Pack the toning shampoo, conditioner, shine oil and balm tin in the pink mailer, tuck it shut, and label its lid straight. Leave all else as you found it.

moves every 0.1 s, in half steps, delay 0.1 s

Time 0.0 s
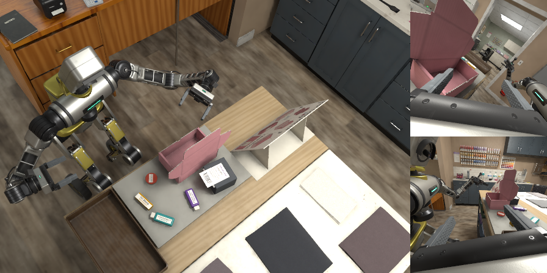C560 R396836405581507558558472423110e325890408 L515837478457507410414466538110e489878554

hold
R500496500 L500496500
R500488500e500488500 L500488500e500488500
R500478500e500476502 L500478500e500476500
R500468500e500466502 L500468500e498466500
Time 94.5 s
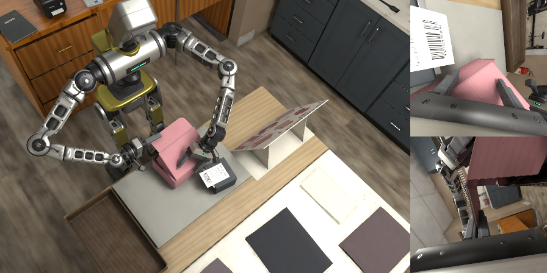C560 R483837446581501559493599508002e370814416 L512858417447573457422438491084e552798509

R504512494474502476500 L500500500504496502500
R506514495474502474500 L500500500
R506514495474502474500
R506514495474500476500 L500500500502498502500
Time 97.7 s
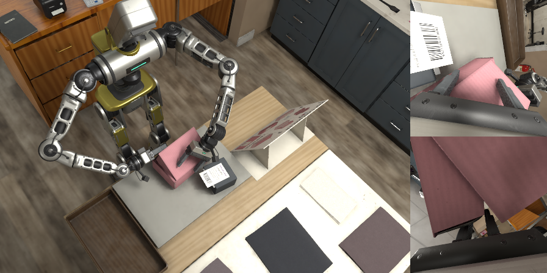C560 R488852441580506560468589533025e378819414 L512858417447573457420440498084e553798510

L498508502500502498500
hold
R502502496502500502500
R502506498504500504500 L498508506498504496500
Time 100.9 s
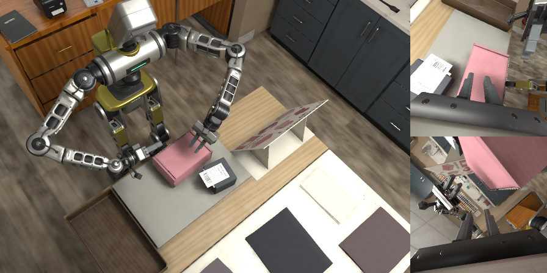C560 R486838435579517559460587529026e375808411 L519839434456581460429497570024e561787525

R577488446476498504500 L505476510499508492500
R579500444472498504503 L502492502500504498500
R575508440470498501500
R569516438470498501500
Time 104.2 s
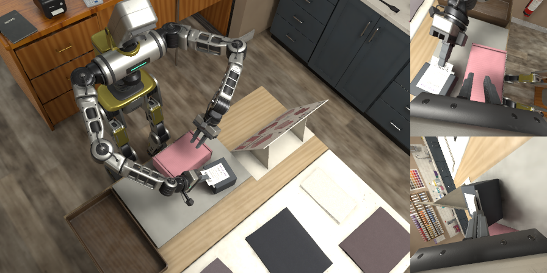C560 R535859408576550542457587475000e429812411 L519836435458582461432500573024e561785526

R500496502
R502488502
R508476503
R511462507
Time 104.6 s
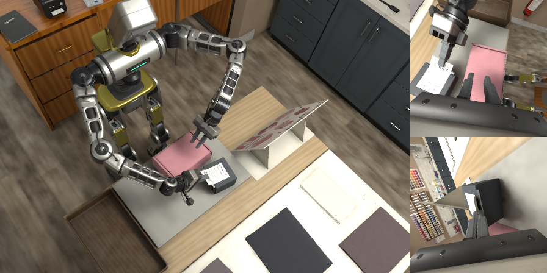C560 R535857408576550542457587475000e429811410 L519836435458582461432500573024e561785526

R515450509
R515446509
R515446509
R515448509
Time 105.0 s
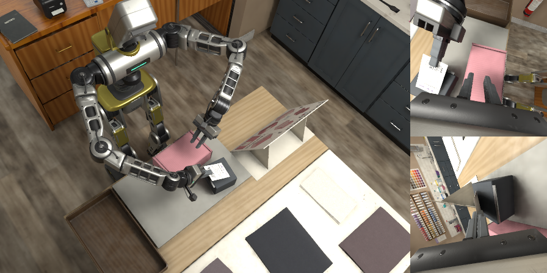C560 R538848410576550542457587475000e430806409 L519836435458582461432500573024e561785526

R513458507
R510470505
R504484502
hold
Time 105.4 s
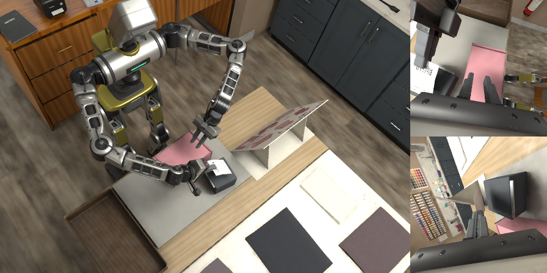C560 R541839411576550542457587475000e431801409 L519836435458582461432500573024e561785526

R500498500
hold
hold
R506498502502504498500
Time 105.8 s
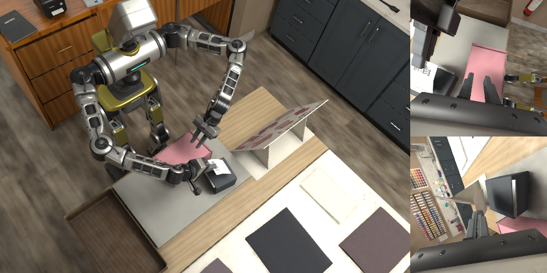C560 R541838411576550542457587475000e431801409 L519836435458582461432500573024e561785526

R514496505502510494500
R523492508501518488500
R531490511502524482500
R535486515502528480500
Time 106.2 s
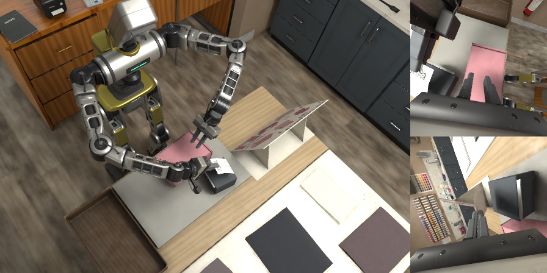C560 R545837413582544535460590480000e430802408 L519836435458582461432500573024e561785526

R533486515502530480500
R521480510503532482500
R504480504505532484500
R482476495507532487500
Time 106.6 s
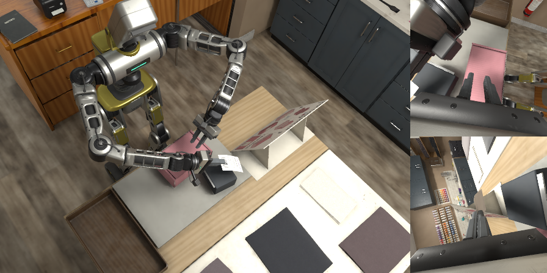C560 R551833415594532515470595490000e429797407 L519836435458582461432500573024e561785526

R463478489509532489500
R444476479511532493500
R426476474514532497500
R410474470514532497500
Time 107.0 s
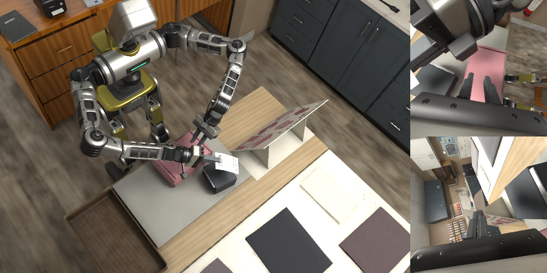C560 R543829413597525497475597502000e425785406 L519836435458582461432500573024e561785526

R402474470514532499500
R402476472516530501500
R410478476514530501500e420486497
R423486487512530505500e436502499
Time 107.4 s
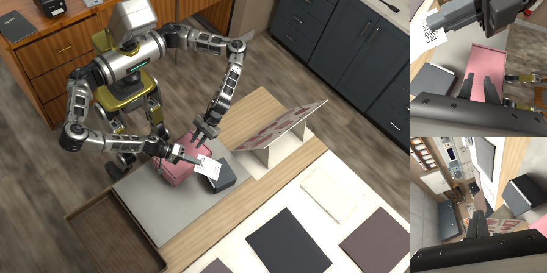C560 R520823406593526474479595521000e405774405 L519836435458582461432500573024e561785526

R438496501511528509500e462494503
R456506518509526513500
R471516532504524518500
R490526547502524524500
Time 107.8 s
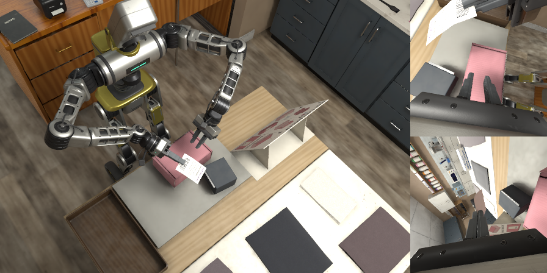C560 R507823407585534460479592532000e401772405 L519836435458582461432500573024e561785526

R503536558502524526500
R511540565502522528500
R510544569502520528500
R502546566502516524500e603498535
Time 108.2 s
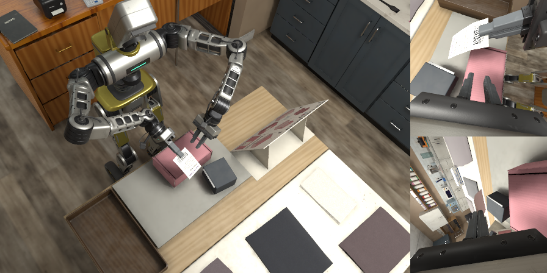C560 R507830419569549447468586538000e420767409 L519836435458582461432500573024e561785526

R491546559502512518500e582508531 L496500496
R478548548501506510500 L474502478
R471552540 L451508460
R471554530500500500500 L453526460500498500500
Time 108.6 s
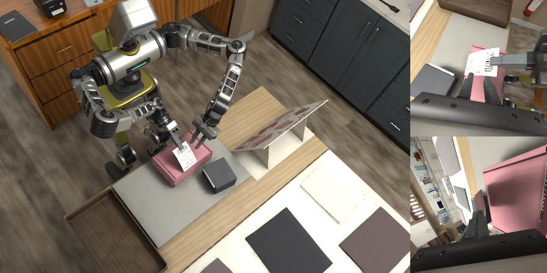C560 R505840432556559441460581543000e438769415 L517836433458582461432500573024e560784524

R476554524 L468544471
R482550523 L481554484
R487544515e521530508 L487552489
R491534509 L493540491
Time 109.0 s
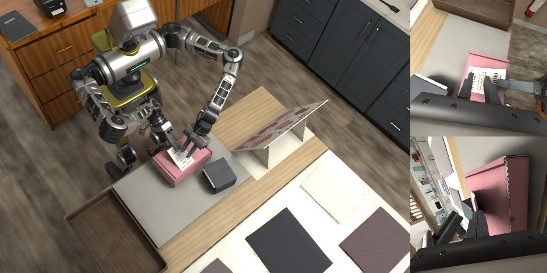C560 R499853438556559441460581543000e445780416 L509846426458582461431500573024e556789514

R496522506 L496526496
hold
hold
R500500502
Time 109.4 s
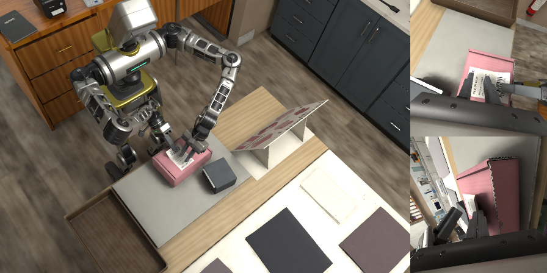C560 R498857439556558441460581542000e447782417 L508851425458582461431500573024e556791513

L500500500
L500502500
L500514500
L500526502
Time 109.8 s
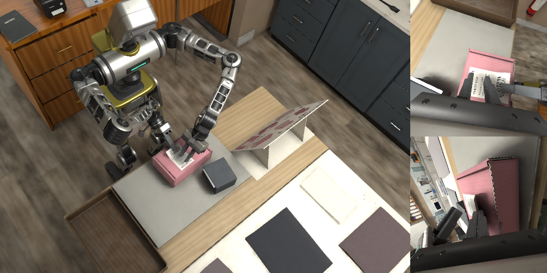C560 R498857439556559441460581542000e447782417 L508851425458582461431500573024e555792513

L500532502
L500534500
L498528500
R500500500500500500513 L500516500
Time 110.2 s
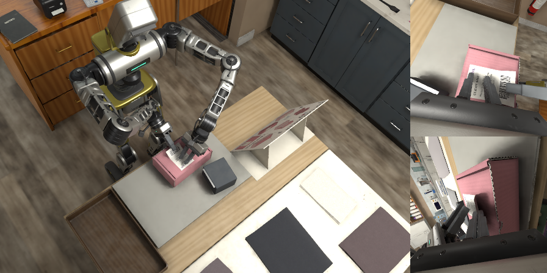C560 R498857439556559441460581543000e447782417 L508858426458582461431500573024e555795513

hold
hold
hold
R498498502
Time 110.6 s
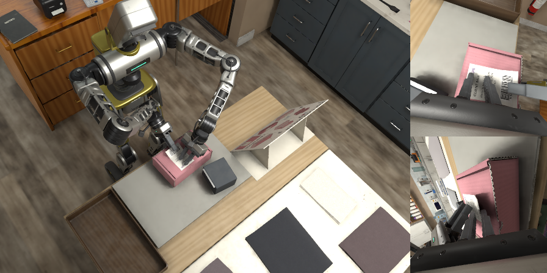C560 R498857439556558441460581542013e447783417 L508859425458582460431500573024e555796513

R491496507
R485490513500500500504
R477478516
R473464512500500500514 L500504500
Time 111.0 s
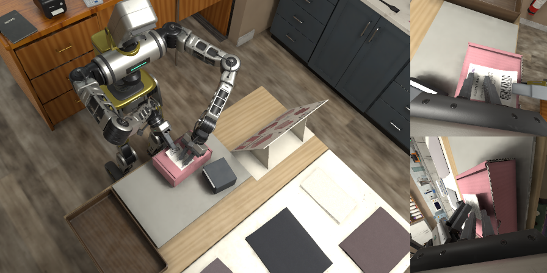C560 R496855441556559441460581543017e447782417 L508859425458582460431500573024e555796513

R475446486 L500496500
R482432456500500500514e432432476 L496486504
R487426443 L478486522
R490428447500500500505 L462494541e509478515
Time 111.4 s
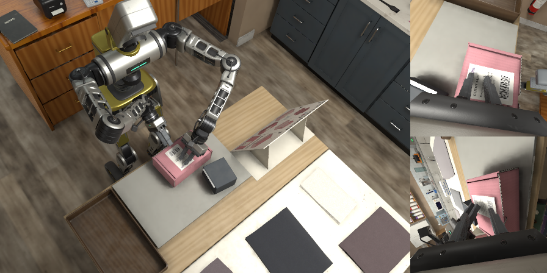C560 R491843436556559441460581543045e433769412 L507857426458582461431500573024e556794514

R493446459 L473510530e505486508
R496468474 L491520509
R499486486 L498516500
L500504500
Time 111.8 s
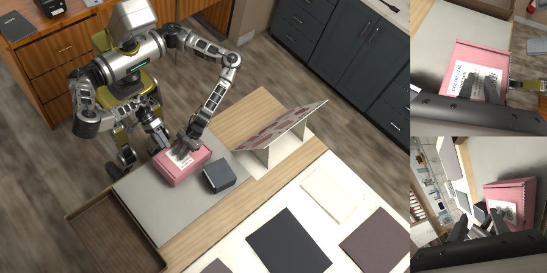C560 R489832428556559441460581543050e422763411 L503859431458582460431500573024e556793515

L500496500
L496486504
L478486522
L465496539
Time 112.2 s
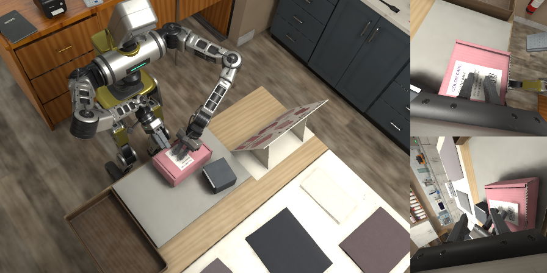C560 R490832428556559441460581543050e422763411 L502857432458582460431500573024e557791516

L473510530
L491520511
L498516502
L500504500
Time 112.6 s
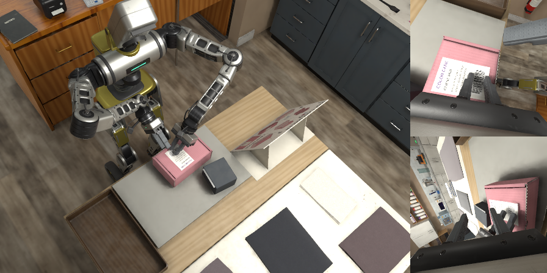C560 R490832428556559441460581543050e422763411 L497859437458582460431500573024e557791516

L500490500
L500472500500500500509
L500440498
L500418500500500500514
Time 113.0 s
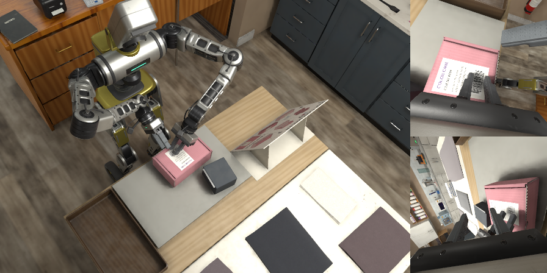C560 R490832428556559441460581543050e422763411 L497855437458582460431500573033e558788518

L500410500
L498414500502502500504e498456506
L500434500
L500458498
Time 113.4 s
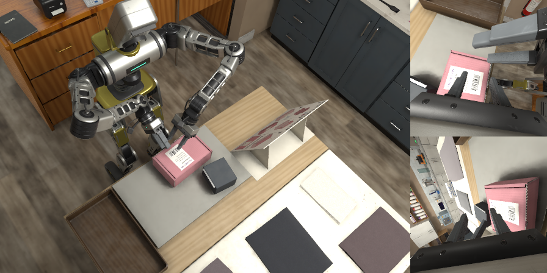C560 R489832428556559441460581543050e422763411 L497838437458582461432500573050e558781519

L500482500
L500494500
L500500500
hold
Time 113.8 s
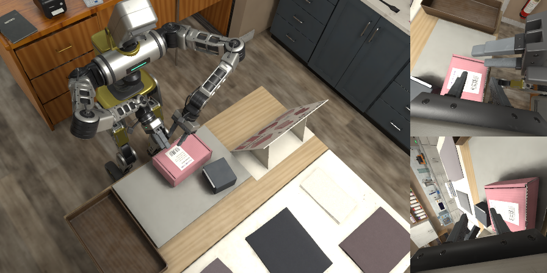C560 R489832428556559441460581543050e422763411 L497832437458582461432500573050e557778520

hold
hold
hold
hold
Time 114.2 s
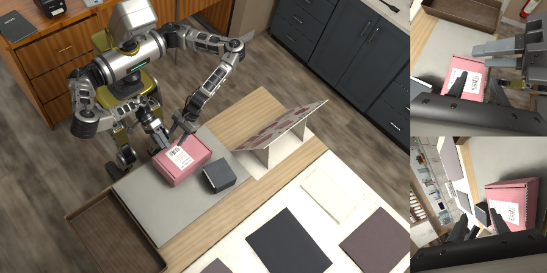C560 R489832428556559441460581543050e422763411 L497832437458582461432500573050e557778520

hold
hold
hold
hold
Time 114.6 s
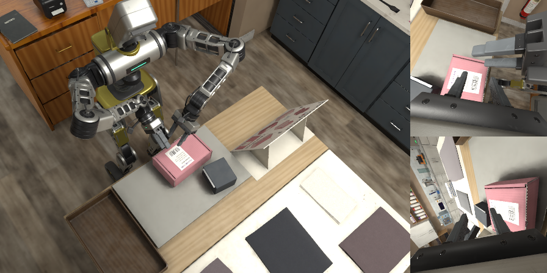C560 R489832428556559441460581543050e422763411 L497832437458582461432500573050e557778520

done
